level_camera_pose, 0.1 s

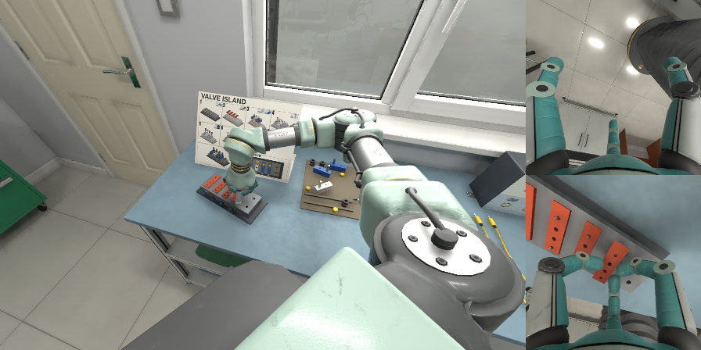R -77 566 450, -9 99 7, 83 12 -55, 19, tips 0 -24 134, 9 9 131, -13 9 131. L -435 294 -57, 0 100 0, 79 0 61, 142, tips 0 82 147, 71 -41 147, -71 -41 147. Base. Head -38 46. Camera 1391, 0 72 70, 100 0 0
R481642363491599507583512445019t500500500i500500500m500500500 L391574236500600500579500561142t500500500i500500500m500500500 B500500500 E500500

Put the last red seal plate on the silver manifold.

R481643362491599507583512445004t500505497i499496498m500498499
